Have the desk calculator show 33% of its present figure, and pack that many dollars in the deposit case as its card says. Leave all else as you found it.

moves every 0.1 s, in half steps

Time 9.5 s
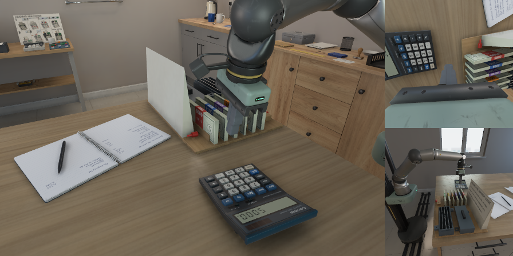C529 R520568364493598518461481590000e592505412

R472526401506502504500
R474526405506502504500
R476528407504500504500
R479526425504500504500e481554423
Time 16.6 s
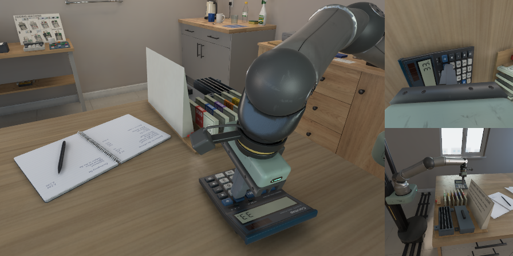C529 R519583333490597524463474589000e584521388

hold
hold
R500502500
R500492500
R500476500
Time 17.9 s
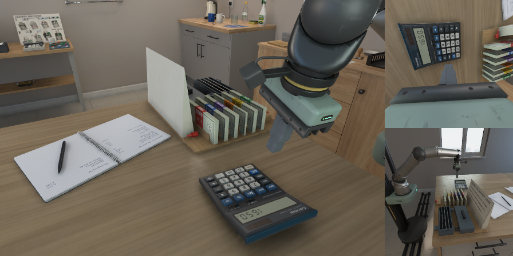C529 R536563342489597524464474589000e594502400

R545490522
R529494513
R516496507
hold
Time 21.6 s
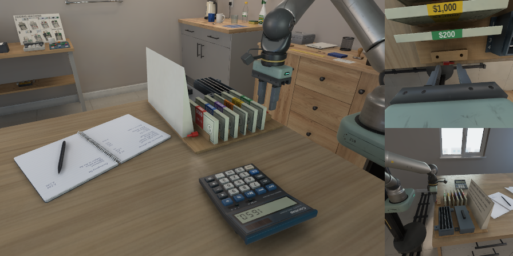C529 R555581425500600500453500588039e615495486

R500502500
hold
hold
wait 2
R500510500500496500500
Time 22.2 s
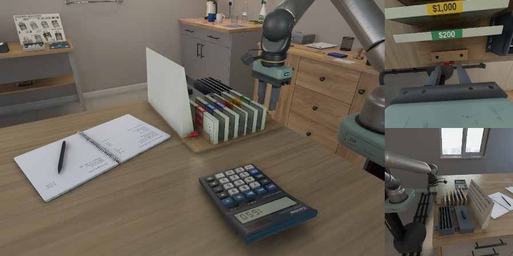C529 R555581425500600500453500588039e615495486

R500518500498494498500
R498520500
R498518500
R500514500
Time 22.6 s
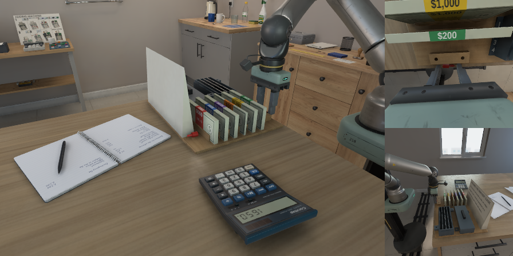C529 R555585425501600499451501587039e613497487

R500510500
hold
hold
R502500500502500500461
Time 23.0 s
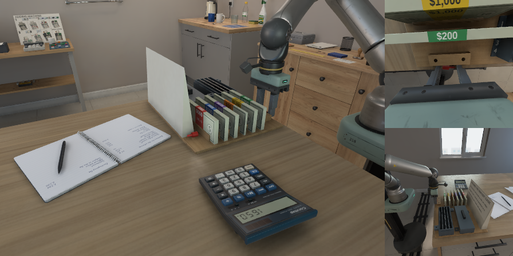C529 R555587425501600499451501587039e613497487

hold
hold
hold
hold
hold
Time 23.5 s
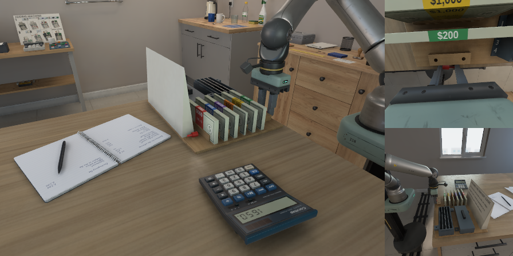C529 R555587425501600500451500587029e613497487

R500478500
R500458498
R503460486498498500500
R503474468500494500500e492498492
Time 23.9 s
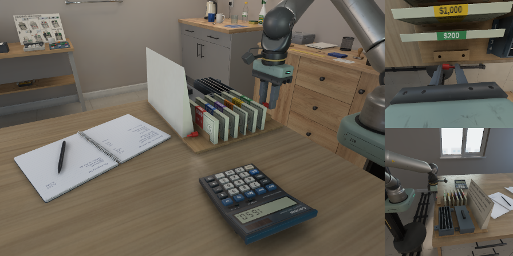C529 R555579423501600500450501587029e615494486

R507492440500486500500e471500477
R512504416500482500500e456498460
R514512405500480500500e446500452
R514516405500480500500e444504447
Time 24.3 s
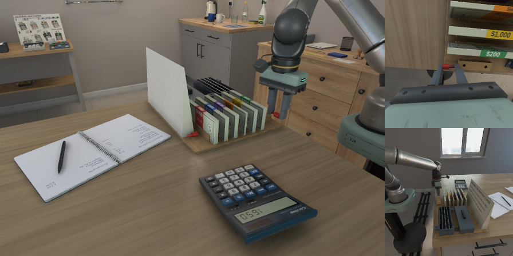C529 R558581404501600500438500579029e606494478

R511522422498484500500
R508526444498488500500
R505530472
R502532490
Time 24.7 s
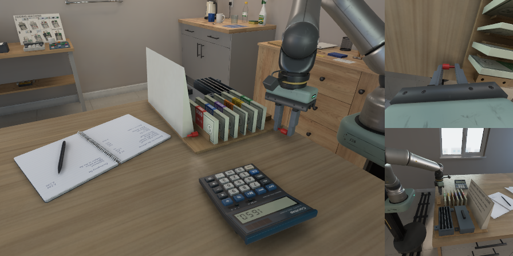C529 R559587394501600500433501574029e597496470

R502522500500498500500
R500508500500498500510
hold
hold
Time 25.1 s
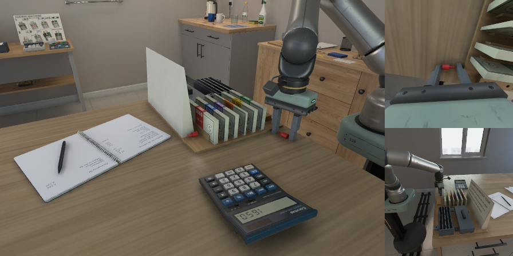C529 R560589394501600500432501573039e596497470

hold
hold
hold
hold
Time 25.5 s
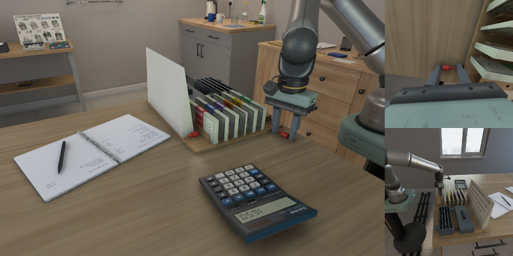C529 R559589394501600500432501574039e596497470

R500484500
R498472500500502502500
R498476500500514504500
R500488500500528506500
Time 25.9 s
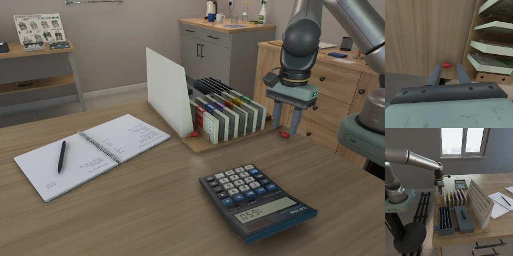C529 R559584394499600500438499579039e599495469

R500492500502534508500e521474487
R498494500502536508500
R498494498502536508500
R500494498502536508486
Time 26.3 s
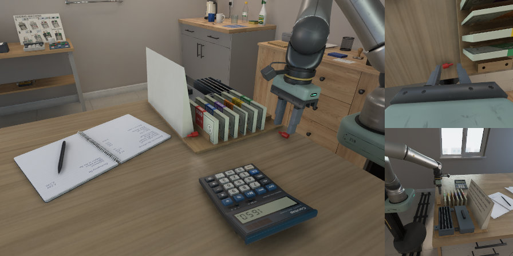C529 R559583394492600502462495592038e603488465

R500494498500536508500
R500494500500536508500
R500494498502534508500
R500494496502534508500
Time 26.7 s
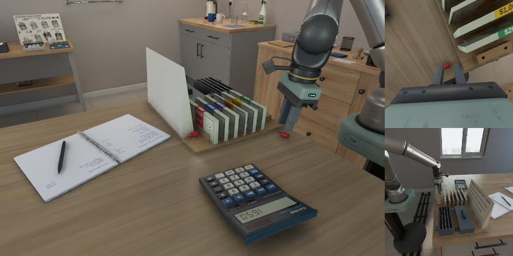C529 R559582393488599505486493599025e609482459

R502496496502536508500
R502496498502536508500
R502496496500536510500
R502496496500536510500
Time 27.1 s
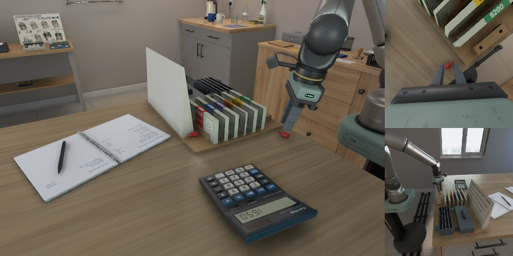C529 R559581393483598510518493598025e614477451

R502498496502536508500
R500498496502536508500
R502498496502534508500
R504500496502534508500
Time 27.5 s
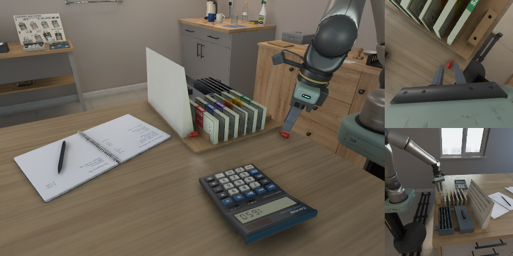C529 R560580392480597517544493590025e616474444

R502504498500536508500
R502504498500536508500
R502504498502536508500
R502504498502536508500
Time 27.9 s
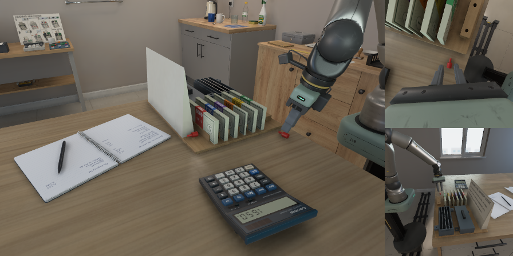C529 R560581391480595523568497574025e616474439

R502506500502536508500
R500506502502532508500
R500504502500520506500
R500502500
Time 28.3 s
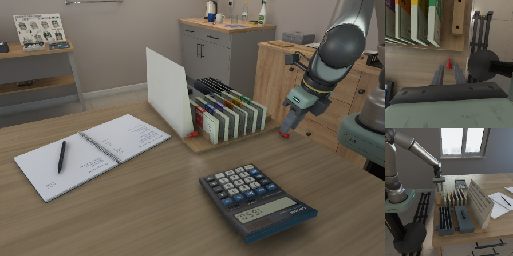C529 R561582392480594527581500559025e615474435

R500502500
hold
hold
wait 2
R500500502512500507500
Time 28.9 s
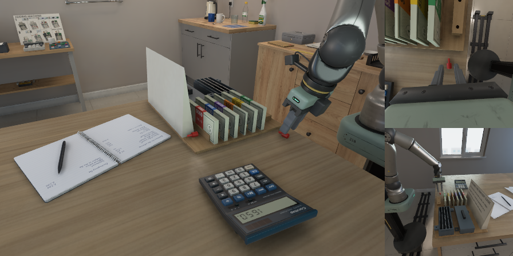C529 R560582392480594527581500559025e615474435

R500498502521502513500e483508479
R500498500525502517500e471514481
R500500504525502519500e463518482
R500514502525502519500e449528478
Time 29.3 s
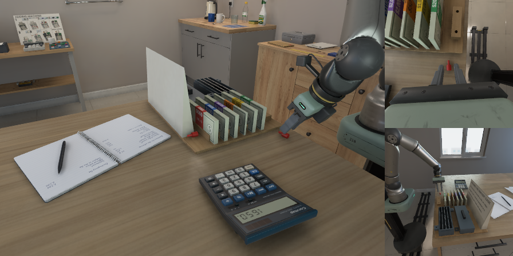C529 R560582392470585543581500558025e609477431

R500526500523502517500e439538475
R500522500516500511500e453532486
R500512500e474518499
R500506500500500500500e488508503
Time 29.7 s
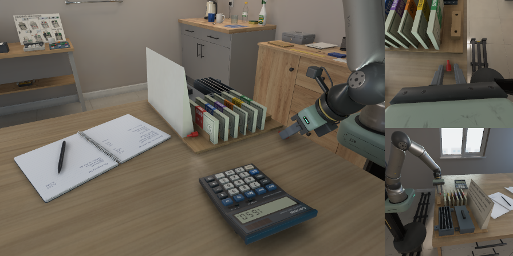C529 R560586392463576553582500558025e599483428

hold
R500502500
R500502500500500500475
hold
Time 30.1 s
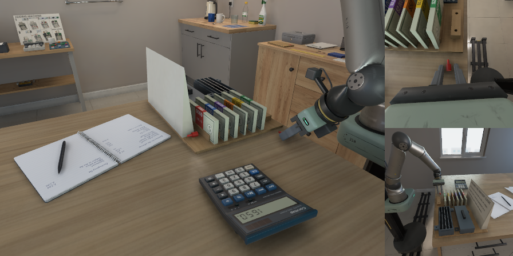C529 R560587392463577553582500557016e598484428

hold
hold
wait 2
R500484500496502498500
R500470500490502496500
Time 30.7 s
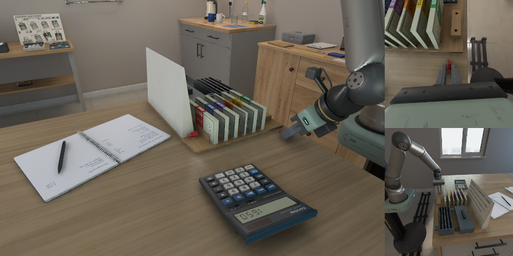C529 R560586392464577552582500557012e599483429

R500470504478504491500
R500476508471506487500
R497482514467508484500
R495486516467508484500
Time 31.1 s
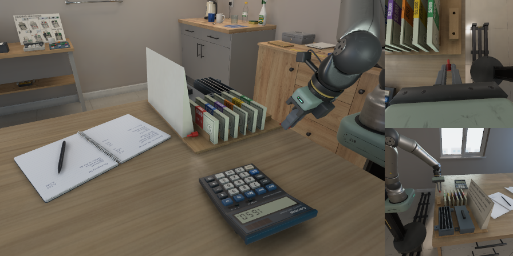C529 R560580394473589537585504553011e609478440

R493488520467508484500
R493490520467508486500
R493492520467508486500
R493492520467506484500
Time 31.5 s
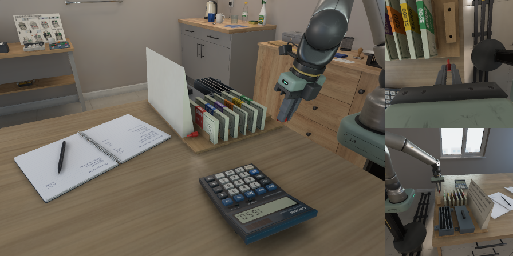C529 R559578398485598514588507547011e615478454

R491494522467506484500
R493496522467508484500
R493496522467508484500
R493494522467508484500e496552588
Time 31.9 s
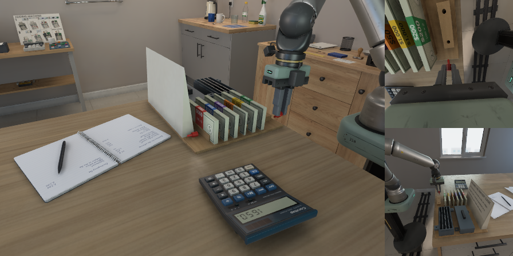C529 R557576403497599488591508540011e615485472

R491496522467508484500
R491496522467506486500
R493496522467506486500
R493496522467508484500
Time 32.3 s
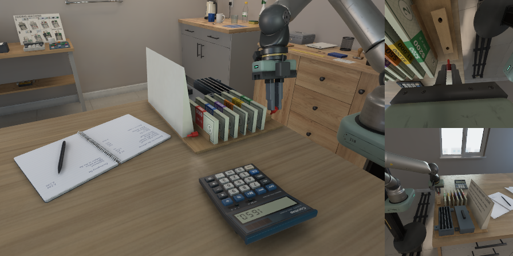C529 R555575407506593463594507533011e615498490

R491498522467508484500
R491498524467508484500e501578562
R491498524467508484500
R491500522467506486500
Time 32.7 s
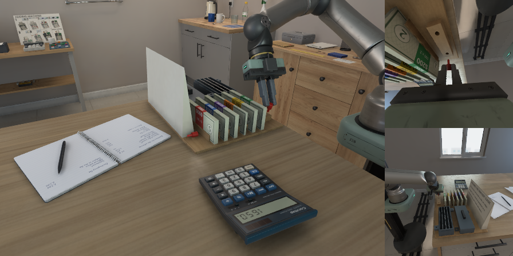C529 R553575413513579440597503526011e616514503

R493504518469506487500
R493506516473506487500
R496506510482504491500
hold
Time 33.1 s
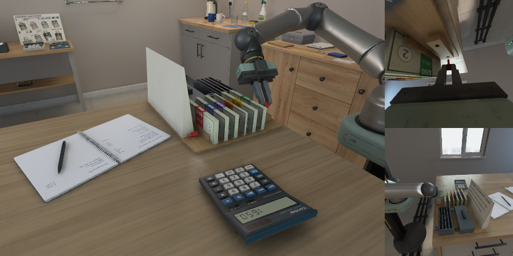C529 R552576416517564425598500521011e617527510

hold
R500502498
hold
hold
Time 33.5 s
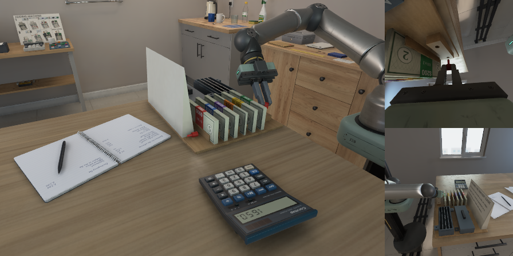C529 R552576416517564425598499521011e616527510

hold
R500502500
R500506498
R500510498
R500510500
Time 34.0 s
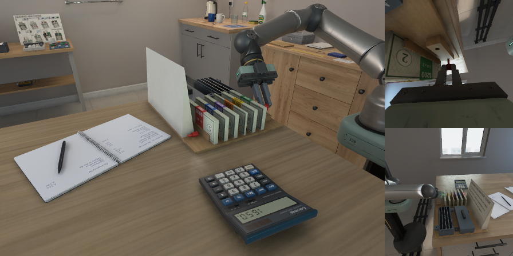C529 R552577415517564425598499521011e616527510

R500512500
R500514500e498496498
R500512500e500488496
R500506500e500486494
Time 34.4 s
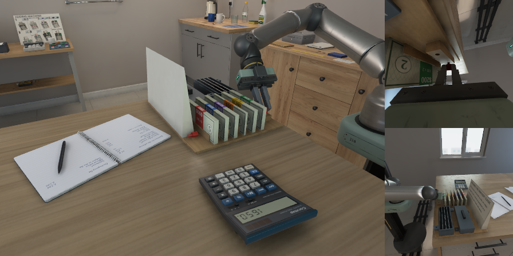C529 R552580416517564425598499521011e616527510

R500504500e500490496
hold
hold
hold
R500500500500500500514
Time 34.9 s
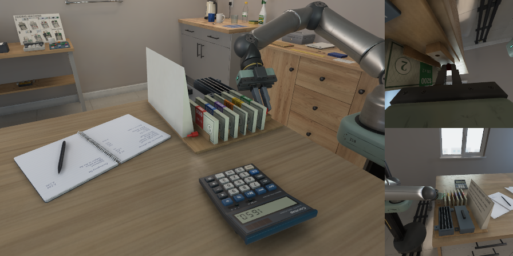C529 R552580415517564425598500521011e616525509

hold
hold
hold
R500488500500500500509
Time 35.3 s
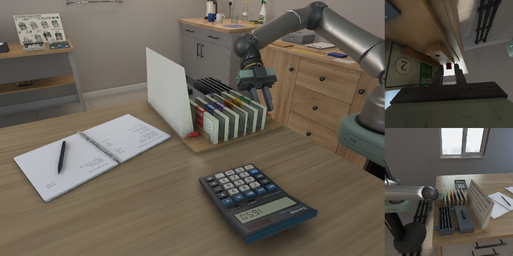C529 R552580415517564425598499521035e616525509

R500464500
R498446500504498502500
R492442498510498504500
R482448489518496507500e490448465
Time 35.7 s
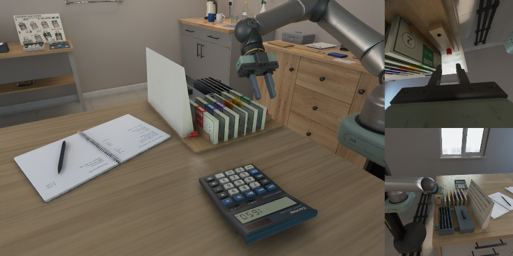C529 R551569415516569429597501522034e617518506

R467462483528494509500e472442449
R455476476532494509500
R451482474534494512500
R449486474533494514500
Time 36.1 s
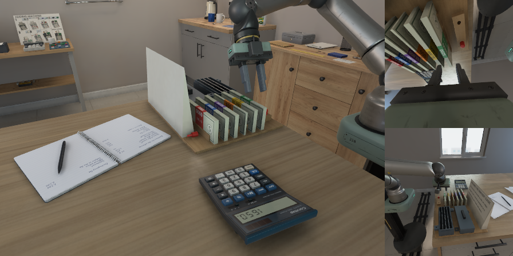C529 R541563410513585448596503528034e609505493

R449490474534494512500
R447492474534494512500
R447492474533494514500
R447492474533494514500
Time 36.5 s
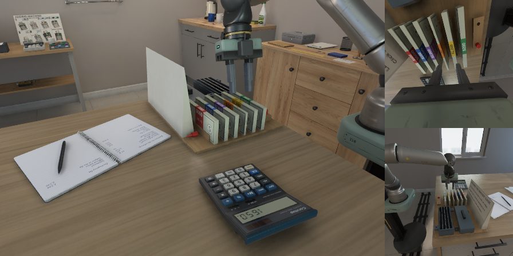C529 R529561404506596472594503533034e600497475

R447494474533494514500e457490424
R447494474534494512500
R447494474534494512500
R445496474533494514500
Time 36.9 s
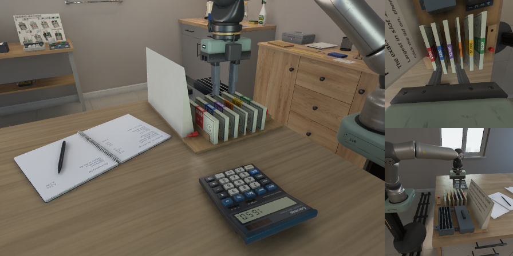C529 R517560398499600497592502538034e591496458

R445498474533494514500
R445498474534494512500
R445498474534492512500
R445500474533492514500
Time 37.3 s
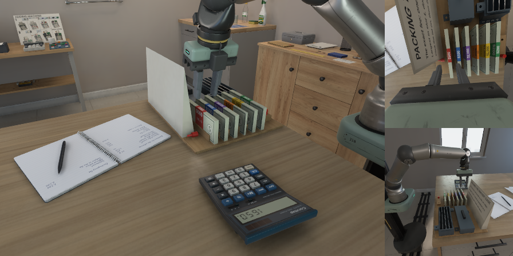C529 R505559392489597522590500543034e582500439

R447504474533494514500
R459522480528496509500e466544444
R478548491516496505500e473540483
R492572500506498502500
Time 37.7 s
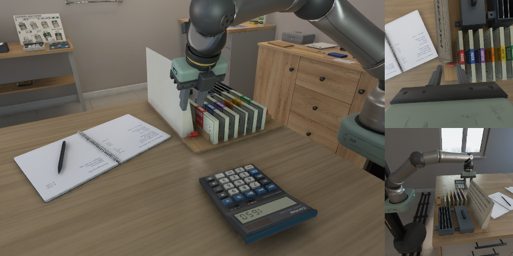C529 R498565389483591537589498546034e576508428

R498588502
R500584500e477536519
R500562500e479534519
R500536500e489520512
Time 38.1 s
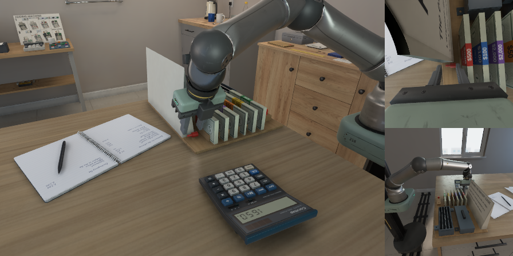C529 R498580389483591537589498546034e571515431

R500518500
hold
hold
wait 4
R502502500
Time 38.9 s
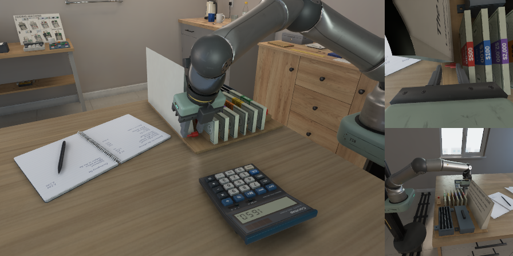C529 R498582389483591537589498546034e571516431

R504502502
R504502502
R502502502
R498506502
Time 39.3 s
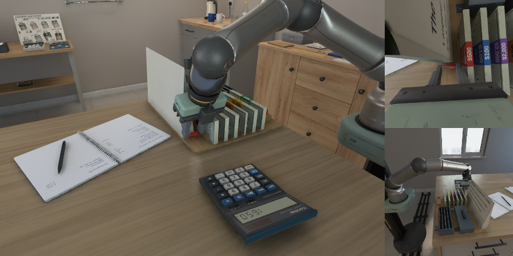C529 R498583389483591537589498546034e571515432

R498506504
R500506502
hold
hold
hold
